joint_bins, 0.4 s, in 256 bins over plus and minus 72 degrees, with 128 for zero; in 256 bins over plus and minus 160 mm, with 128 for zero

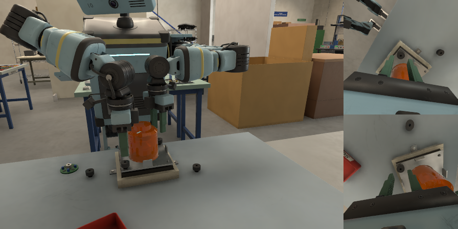R joints 131 13 -124 84 116 -65 155, 526 -68 111, -1 1 -100, -100 9 1, 37. L joints 109 25 -92 114 -92 88 -157, 398 61 112, 0 0 -100, 91 42 0, 36. Torso joints 458. Base. Camera 1128 -97 404, -91 26 -31, 28 96 -1

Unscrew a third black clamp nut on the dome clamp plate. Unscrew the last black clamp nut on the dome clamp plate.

124 128 126 128 124 132 129 85 124 127 125 127 123 125 128 84 128 128 128 128
